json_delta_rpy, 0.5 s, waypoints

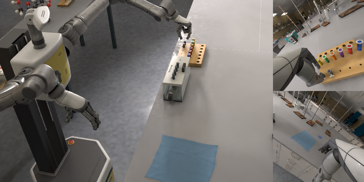R 520 -498 304, 0 0 -100, 100 0 0, 104, tips 9 -10 133, 25 112 135, 7 113 135, -11 113 131. L 717 556 86, 0 -5 -100, -97 -24 1, 12, tips 15 -30 134, 16 -70 136, 7 -47 79, -11 -43 71. Base. Camera 1076 -1348 1184, -28 74 -61, 95 28 -9

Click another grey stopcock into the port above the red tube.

{"right": {"position": {"x": 1.0, "y": 1.1, "z": -0.1}}, "left": {"position": {"x": -0.2, "y": 8.9, "z": -27.3}, "rotation": {"roll": 2.4, "pitch": -0.3, "yaw": -0.7}, "thumb": {"thumb_x": 0.0, "thumb_y": -0.7, "thumb_z": 0.0}, "index": {"index_x": 0.3, "index_y": -0.5, "index_z": -0.3}, "middle": {"middle_x": 0.0, "middle_y": -0.1, "middle_z": 1.1}, "ring": {"ring_x": 0.0, "ring_y": 0.1, "ring_z": 0.6}}, "base": {"forward": 0.2, "left": -0.1, "turn_left": 0.0}}
